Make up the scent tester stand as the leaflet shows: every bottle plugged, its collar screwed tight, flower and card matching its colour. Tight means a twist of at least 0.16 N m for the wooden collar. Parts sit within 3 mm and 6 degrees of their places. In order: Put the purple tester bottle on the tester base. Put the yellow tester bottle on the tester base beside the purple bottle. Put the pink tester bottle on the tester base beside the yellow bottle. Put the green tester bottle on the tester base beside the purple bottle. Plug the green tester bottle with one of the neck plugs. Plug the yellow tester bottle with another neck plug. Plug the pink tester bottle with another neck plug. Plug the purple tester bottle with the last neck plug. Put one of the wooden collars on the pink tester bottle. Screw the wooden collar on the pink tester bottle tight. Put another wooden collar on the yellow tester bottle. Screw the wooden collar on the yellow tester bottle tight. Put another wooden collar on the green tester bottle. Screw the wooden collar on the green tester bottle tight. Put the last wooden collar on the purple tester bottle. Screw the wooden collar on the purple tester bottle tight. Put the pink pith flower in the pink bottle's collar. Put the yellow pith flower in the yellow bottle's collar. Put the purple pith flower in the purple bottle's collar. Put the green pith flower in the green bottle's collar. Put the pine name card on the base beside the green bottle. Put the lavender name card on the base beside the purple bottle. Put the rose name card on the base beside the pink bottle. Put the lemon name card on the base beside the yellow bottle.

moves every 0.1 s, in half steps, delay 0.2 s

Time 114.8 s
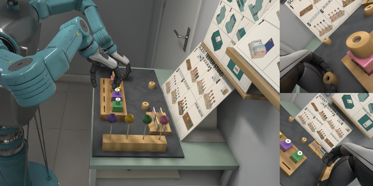C531 R488624466500600500598500517050t515514624i524579625m507579625e451582389 L500669569500600500401500489028t515477625i524434626m507434626e438593623

L500466500i499506499m500504498e496476500
L501438497500496500500i499507498m500505498e492462501
L500412494500490500500t501490498e492452497
Re499500498 L498404484501476502500e506448483
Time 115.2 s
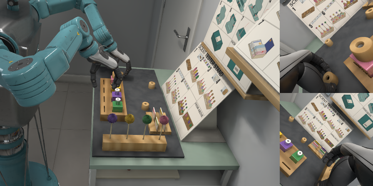C531 R488624466500600500598500517050t515514624i524579625m507579625e451583389 L500664569500600500401500488025t515474625i524435626m507434625e437591624

L496410469499458503500t501488497e529448458
L498432456500438504500t501487497i499507498m499505498e551450434
L498462445498422505500t501486496m499506498e571462407
L495484439498412505500i499508498e575478395
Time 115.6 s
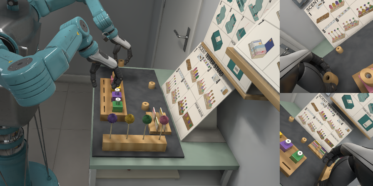C531 R488624466500600500598500517050t515514624i524579625m507579625e451582389 L500645565499600499406499465025t515474625i524436626m507434625e438581620

L495496439497410503500e569492391
L493498440497410503500e556498396
L493498440497412503500e542492395
L493500438496412501500e533496399
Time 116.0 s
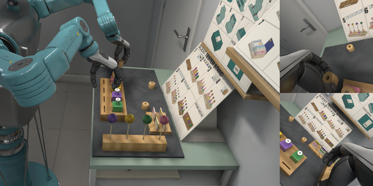C531 R488624466500600500599500517050t515514624i524579625m507579625e451583389 L499641552497600495446495416024t515474624i524436626m506434625e453575599

L493498440496410500500e522492403
L493498445496418500500e511488414
L494498453497430499500e504490429
L494498457497438499500e498484434
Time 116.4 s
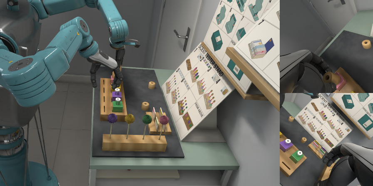C531 R488624466500600500598500517050t515514624i524579625m507579625e451582389 L497641539501600491509491401024t515474624i524436626m506434625e460574578

L493502462496444500500e483460420
L497504465497450499500e469450407
L499514477497464497500e479470425
L499528487497482499500e491496461
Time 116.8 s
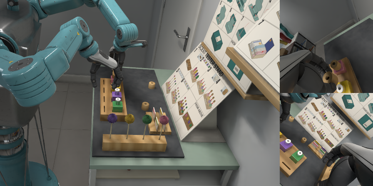C531 R488624466500600500598500517050t515514624i524579625m507579625e451583389 L496641530505599491551489415024t515474624i524436626m506434625e459569561

L501526497498494501500e499506486
L500514500500498500500
hold
hold
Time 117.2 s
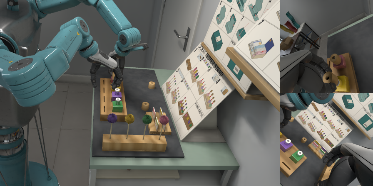C531 R488624466500600500598500517050t515514624i524579625m507579625e451583389 L496646528507599490562488422024t515474624i524436626m506434625e456566550

L500504500502500499500
L502508499506500500500
L502510499
L502508499503502501500
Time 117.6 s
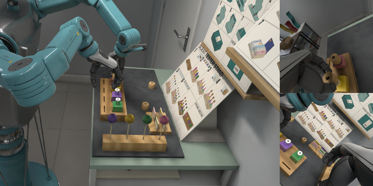C531 R488624466500600500598500517050t515514624i524579625m507579625e451583389 L496647528508599492562489422024t515474624i524436626m506434625e456566550

L503504497503508501500
L504502494504518500500e505510496
L503504492509534505500e512522502
L502506495514548507500e513526506
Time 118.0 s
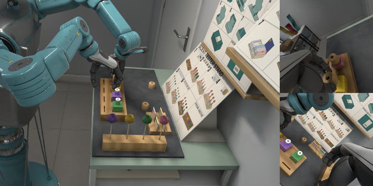C531 R488624466500600500598500517050t515514624i524579625m507579625e451583389 L496648527507600495559491419024t515474624i524436626m506434625e456568548

L501510497513562506500e512520515
L499512498510572504500e513518538
L500510500505586502500e515516561
L500510500501598502500e517522581
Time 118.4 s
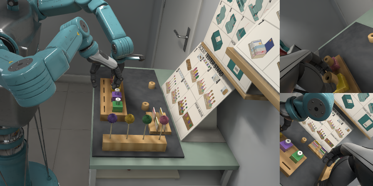C531 R488624466500600500598500517050t515514624i524579625m507579625e451583389 L497649527502600502523501403024t515474624i524436626m506434625e459573550

L500506500498606501500e509512587
L502502499498612501500
L501502502499616503500
L501502502500616504500e478478591
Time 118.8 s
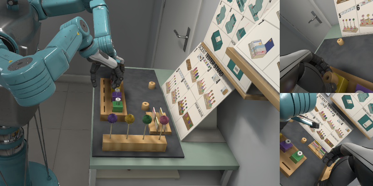C531 R488624466500600500598500517050t515514624i524579625m507579625e451582389 L497651527502600501452502412024t516474624i524436626m506434625e462576565

L500502500500614504500
L498502501501616502500e468496599
L498502501501616502500
L498502501499612503500e464508583
